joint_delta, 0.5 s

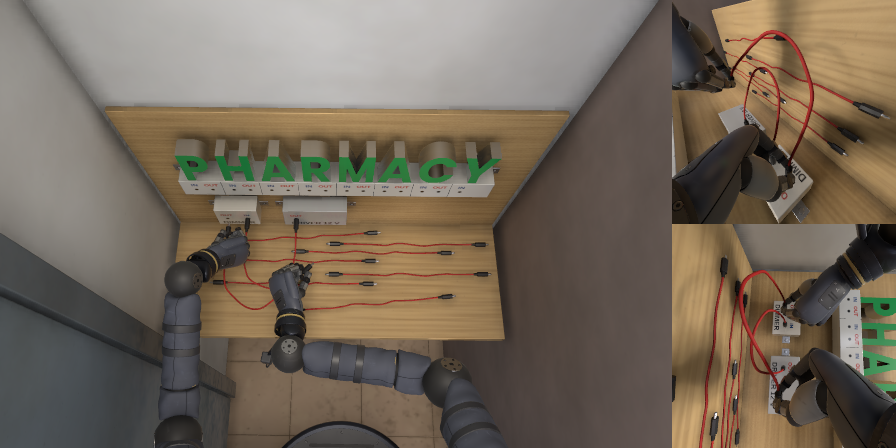R joints 45 -2 -85 83 -28 -81 31, 556 103 124, 69 -47 -55, 68 69 25, 2, tips 14 33 124, 16 55 126, 7 45 63, -10 43 56, -22 42 51. L joints 20 18 0 93 41 -68 -116, 642 279 123, 82 24 -52, -3 93 37, 1, tips 14 -34 124, 16 -56 126, 7 -45 63, -10 -43 56, -22 -42 51. Torso joints 802. Base. Camera 190 21 1287, 39 1 -92, 2 -100 0

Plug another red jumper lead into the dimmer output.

R500500500500500500500498t502509498i502490496m500500500r500500500l500500500 L523497495478487497514499t502488497i502512496m500500500r500501500l501501501 B500500500
